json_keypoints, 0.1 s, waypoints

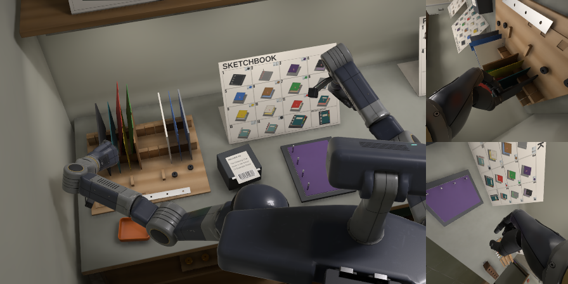R 621 19 290, -10 -65 -75, 73 47 -50, 9, tips 15 30 124, 15 64 126, 6 44 74, -10 40 66, -21 39 60. L 393 774 149, 64 57 -51, -59 79 13, 3, tips 14 -37 124, 23 -55 125, 7 -55 125, -10 -42 60, -22 -41 54. Base. Camera -494 141 1422, 61 18 -77, 23 -97 -4
{"right": {"points": [633.2, 96.9, 379.9, 610.9, 12.0, 296.8, 632.0, 25.7, 282.2], "thumb": [14.9, 29.6, 124.2], "index": [15.2, 63.6, 125.5], "middle": [6.4, 43.8, 74.1], "ring": [-9.6, 40.0, 66.2], "little": [-21.3, 39.3, 59.6]}, "left": {"points": [316.0, 705.8, 211.0, 386.6, 782.9, 150.9, 400.2, 764.7, 148.0], "thumb": [14.5, -37.0, 124.0], "index": [23.4, -55.0, 125.2], "middle": [6.8, -55.0, 125.4], "ring": [-9.8, -41.7, 59.9], "little": [-21.7, -40.6, 54.5]}, "base": [0.0, 0.0, 0.000]}

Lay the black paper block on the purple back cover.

{"right": {"points": [632.9, 97.2, 379.9, 610.6, 12.3, 296.9, 631.8, 26.0, 282.3], "thumb": [14.9, 29.9, 124.2], "index": [15.5, 63.7, 125.7], "middle": [6.4, 43.7, 73.2], "ring": [-9.7, 40.1, 64.8], "little": [-21.1, 39.3, 59.7]}, "left": {"points": [316.2, 706.6, 207.7, 387.3, 782.9, 147.5, 399.7, 766.4, 144.8], "thumb": [16.5, -41.0, 123.0], "index": [22.9, -52.4, 124.3], "middle": [6.7, -53.8, 124.4], "ring": [-10.0, -41.5, 58.9], "little": [-21.0, -40.7, 53.8]}, "base": [0.3, -0.5, 0.000]}
